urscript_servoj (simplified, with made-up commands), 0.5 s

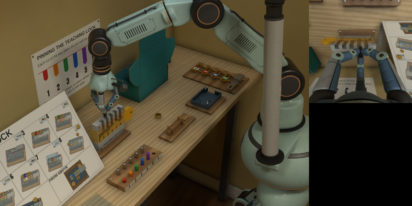R joints -40 36 71 -5 67 -20, 452 384 171, -1 1 -100, 48 88 0, 6, tips 0 -10 146, 9 5 146, -10 6 145. Torso joints 285. Base. Camera -445 1345 1101, 48 -67 -57, -81 -58 0
servoj([-0.7001, 0.6324, 1.2474, -0.0791, 1.1671, -0.3429])
rq_move(245)
set_thumb([0.000, -0.010, 0.146])
set_index([0.009, 0.005, 0.146])
set_middle([-0.010, 0.006, 0.145])
set_torso([0.285])
set_base([0.000, 0.000, 0.0000])

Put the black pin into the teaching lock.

servoj([-0.6910, 0.6346, 1.2651, -0.0809, 1.1415, -0.3495])
rq_move(237)
set_thumb([0.000, 0.008, 0.135])
set_index([-0.015, -0.009, 0.128])
set_middle([0.013, -0.007, 0.128])
